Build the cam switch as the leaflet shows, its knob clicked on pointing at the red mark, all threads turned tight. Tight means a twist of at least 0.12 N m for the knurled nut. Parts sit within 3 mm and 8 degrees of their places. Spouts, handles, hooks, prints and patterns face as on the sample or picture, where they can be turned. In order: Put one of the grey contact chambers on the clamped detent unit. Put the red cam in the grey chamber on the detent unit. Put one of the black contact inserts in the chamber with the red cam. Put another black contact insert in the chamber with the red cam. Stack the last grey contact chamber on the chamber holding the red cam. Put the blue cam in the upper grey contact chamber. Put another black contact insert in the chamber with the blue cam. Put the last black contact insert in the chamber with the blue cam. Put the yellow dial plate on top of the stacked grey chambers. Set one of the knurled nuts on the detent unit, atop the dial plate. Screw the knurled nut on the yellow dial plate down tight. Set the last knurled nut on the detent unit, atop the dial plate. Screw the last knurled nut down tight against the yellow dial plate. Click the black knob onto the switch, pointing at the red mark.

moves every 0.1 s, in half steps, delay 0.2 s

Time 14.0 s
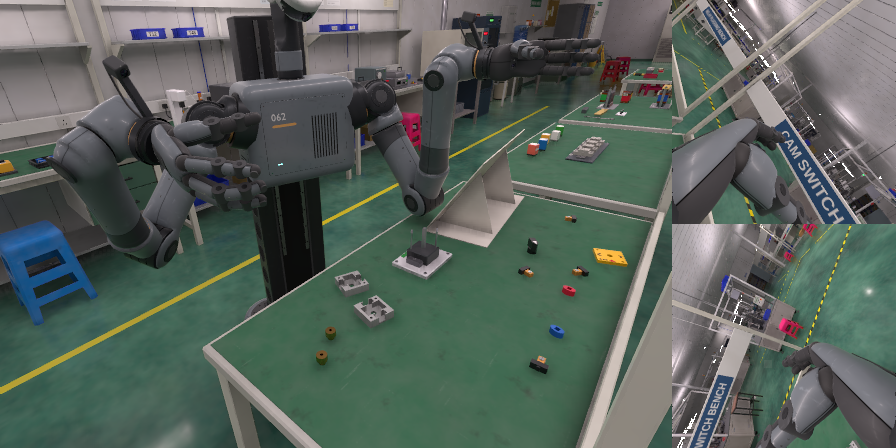C527 R471533363599495511512541409096t517487622i529606624m506607625r482607621e394599425 L600514432528496404404499472096t517513622i529394624m506393625r482393621e555604487

hold
R500496500 L500496500
R500486500e500486500 L500486500e500486500
R500472500e500470503 L500472500e499472501
R499458501e500460500 L499458501e500460500
R499450501e499454493 L500450503e506452492
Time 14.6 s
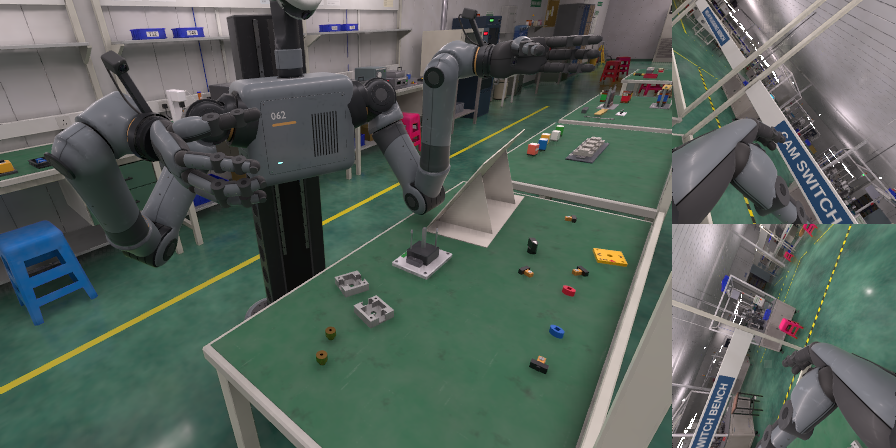C527 R471531363599495511512541410096t517487622i529606624m506607625r482607621e394598424 L600511432528496404404499472096t517513622i529394624m506393625r482393621e555603486

R500450500e499454493 L500450500e506452492
R501456499e499458499 L501458499e501458499
R500460500e501460501 L500460500e499460501
R500458503e500460500 L499458501e500458500
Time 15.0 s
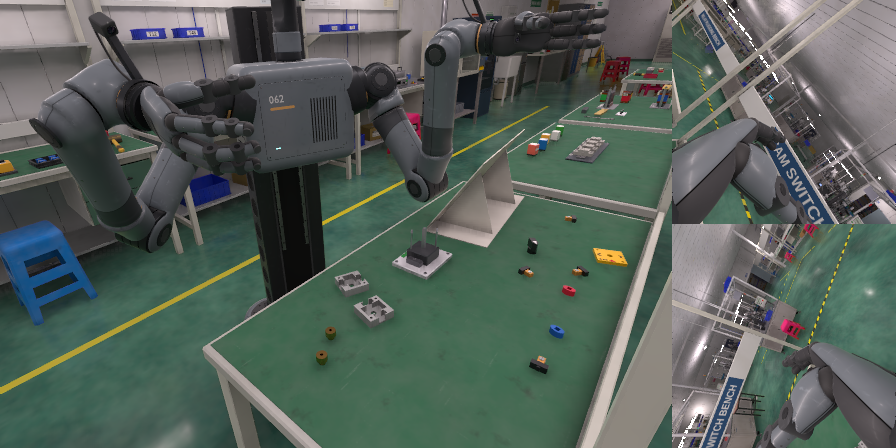C527 R471520363599495511512541409096t517487622i529606624m506607625r482607621e394588423 L600501432528496404404499472096t517513622i529394624m506393625r482393621e556593485

R501458501e500460500 L499458501e500460500
R500462500e500460503 L500462500e499462501
R500462500e500462503 L500462500e499462501
R500460500e500460500 L500460500e500460500
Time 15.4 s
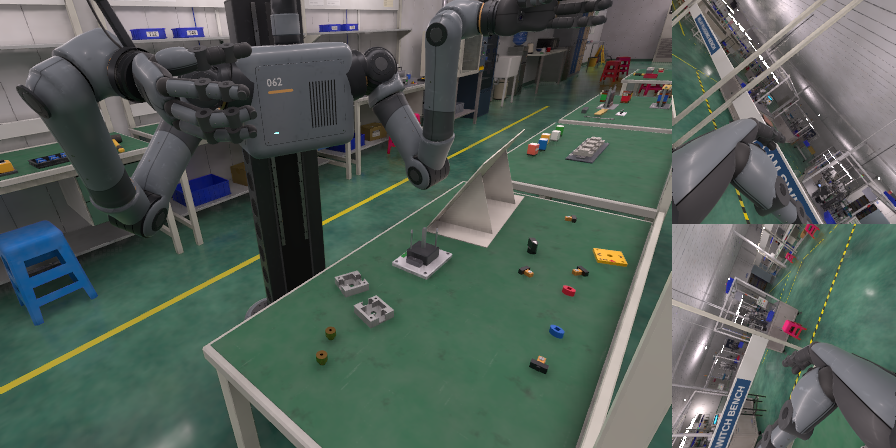C527 R471511363599495511512541409096t517487622i529606624m506607625r482607621e394579423 L600492432528496404404499472096t517513622i529394624m506393625r482393621e556584485

R500460500e500460500 L500460500e500460500
R500466500e501464504 L500466500e497464505
R500476500e502470511 L500476500e491472514
R500488500 L500488500
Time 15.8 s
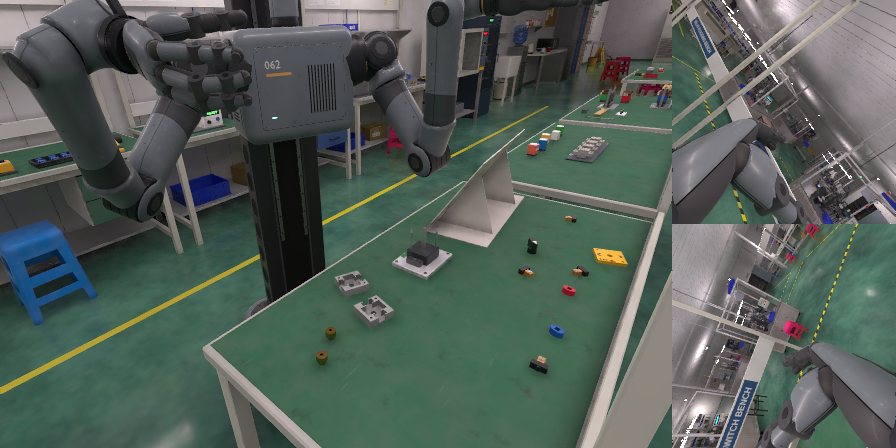C527 R471503363599495511512541409096t517487622i529606624m506607625r482607621e394570423 L600484432528496404404499472096t517513622i529394624m506393625r482393621e556575485

hold
hold
hold
hold
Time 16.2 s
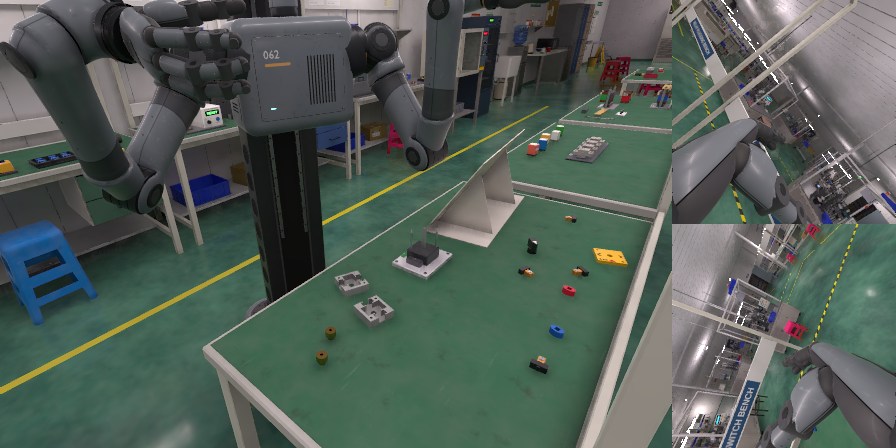C527 R471500363599495511512541409096t517487622i529606624m506607625r482607621e394566425 L600481432528496404404499472096t517513622i529394624m506393625r482393621e554572487

L500498503
Rr500499500
Rr502482501
Rr504452490
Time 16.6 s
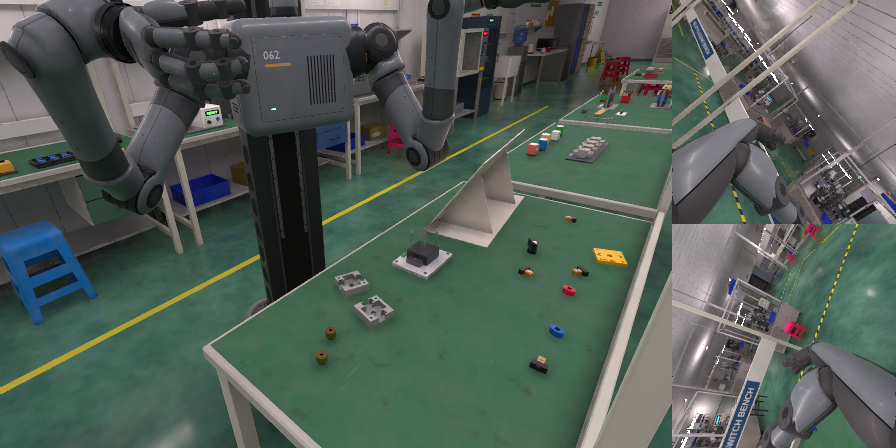C527 R471500363599495511512541409096t517487622i529606624m506607625r482607621e394566425 L600481432528496404404499472096t517513622i529394624m506393625r482393621e555572487

Rr505437462 L500500500
Rr503454450
hold
Rr500497479
